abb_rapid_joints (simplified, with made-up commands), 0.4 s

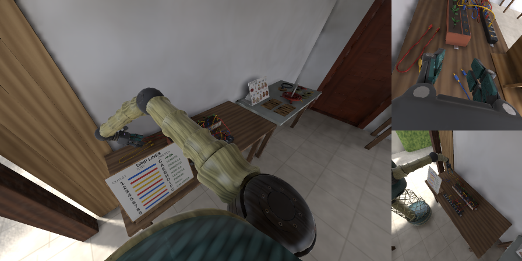R joints 97 9 38 60 -79 -99 -28, 861 -247 166, -29 -73 -61, -93 36 2, 60. Torso joints 802. Base. Head -45 42. Camera 109 -61 858, 52 -53 -67, -71 -70 0
MoveAbsJ [96.8,8.8,38.2,60.0,-78.5,-98.6,-27.5], v10, fine, tool0;
g_MoveTo 60.0;
Set_torso [802.4];
Set_base [0.0,0.0,0.0];
Set_head [-45.4,41.7];

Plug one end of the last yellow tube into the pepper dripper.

MoveAbsJ [89.7,4.7,31.2,47.9,-89.9,-89.5,-42.0], v300, fine, tool0;
Set_torso [800.7];
Set_head [-45.3,41.7];
